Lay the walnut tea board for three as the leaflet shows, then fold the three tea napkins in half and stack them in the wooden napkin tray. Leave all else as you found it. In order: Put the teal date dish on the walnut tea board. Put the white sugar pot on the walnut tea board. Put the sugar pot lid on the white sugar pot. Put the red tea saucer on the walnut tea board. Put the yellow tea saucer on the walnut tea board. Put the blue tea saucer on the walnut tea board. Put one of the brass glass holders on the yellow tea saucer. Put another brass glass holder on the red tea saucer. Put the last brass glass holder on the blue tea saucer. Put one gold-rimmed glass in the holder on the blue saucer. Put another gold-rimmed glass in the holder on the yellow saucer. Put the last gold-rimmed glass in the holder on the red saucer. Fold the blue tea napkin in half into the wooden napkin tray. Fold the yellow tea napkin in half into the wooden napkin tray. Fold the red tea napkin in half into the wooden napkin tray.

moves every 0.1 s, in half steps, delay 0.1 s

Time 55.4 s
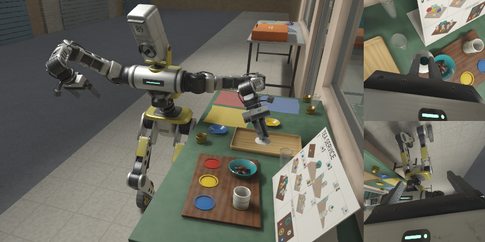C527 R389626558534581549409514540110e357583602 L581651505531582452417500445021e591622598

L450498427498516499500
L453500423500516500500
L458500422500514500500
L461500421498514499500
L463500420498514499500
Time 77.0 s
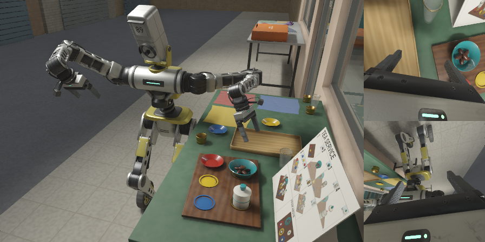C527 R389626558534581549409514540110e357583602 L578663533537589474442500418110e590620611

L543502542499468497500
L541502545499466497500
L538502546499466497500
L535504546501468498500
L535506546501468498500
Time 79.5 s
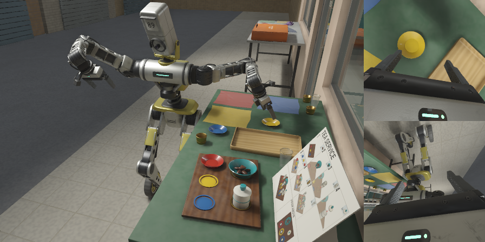C527 R400626592534581549409514539110e367583633 L615666599550586509517500402110e594619663

L499500497 B471500500
B486500500
hold
hold
hold
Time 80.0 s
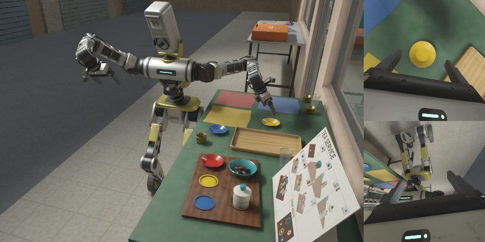C527 R403626602534581549409514539110e371583646 L618666609550586509517500401110e598619677

hold
hold
hold
L503506502
L508514502
L511522502
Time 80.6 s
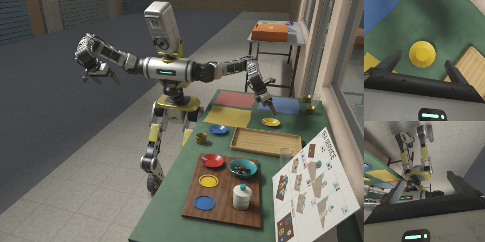C527 R403626602534581549409514539110e371583646 L618667609550586509517500401110e598619676

L512528503
L516530505
L516530505
L512530503
L511532502
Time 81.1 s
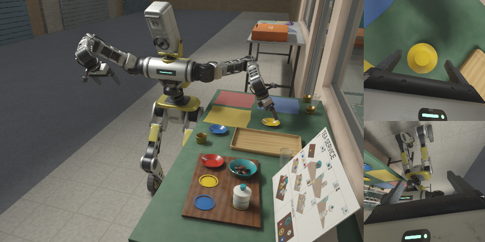C527 R403626602534581549409514539110e371583646 L622675610550586509517500401110e597620677

L507532500e502510501
L504532500e502510497
L502534501e502508497
L500532500e503506495
L500526500e502506497
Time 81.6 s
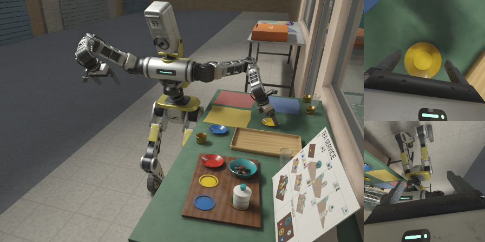C527 R403626602534581549409514539110e371583646 L624684610550586509517500401110e598622676

L500518500
L500510500
hold
hold
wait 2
L500500500500500500496
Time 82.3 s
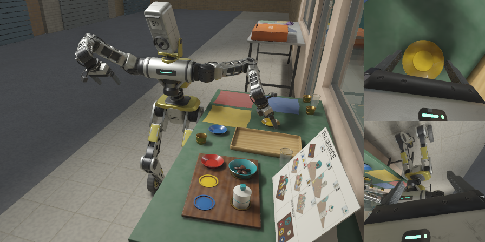C527 R403626602534581549409514539110e371583646 L624687610550586509517500401110e598623676

hold
L500500500500500500496
hold
L500500500500500500496
hold
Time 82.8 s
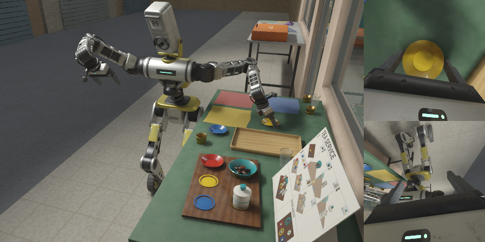C527 R403626602534581549409514539110e371583646 L624687610550586509517500401098e598623676

L500500500500500500496
hold
L500500500500500500496
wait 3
L500482500
L498462499
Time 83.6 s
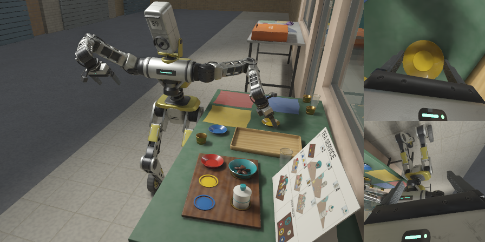C527 R403626602534581549409514539110e371583646 L624687610550586509517500401096e598623676

L497442498
L493432491500502500500
L484440479500510500500e503498495
L475458467500518500500
L468476456500526500500
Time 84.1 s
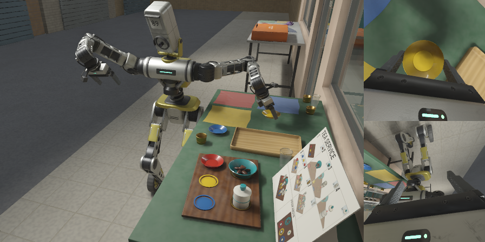C527 R403626602534581549409514539110e371583646 L621671607550586506512500401096e598620676

L462486450500530500500
L458492445500532500500
L456496441500534500500
L455496439500534500500e515506455
L454496440499532502500e513510454
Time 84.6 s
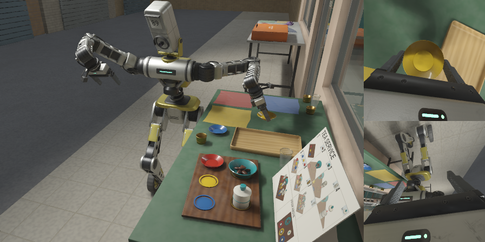C527 R403626602534581549409514539110e371583646 L610669592550586492482500402096e601619668

L454496440499532502500e512504456
L453496442500532500500e511500453
L453496442498532499500e510504452
L454496440498532499500e507506449
L453496442500532500500
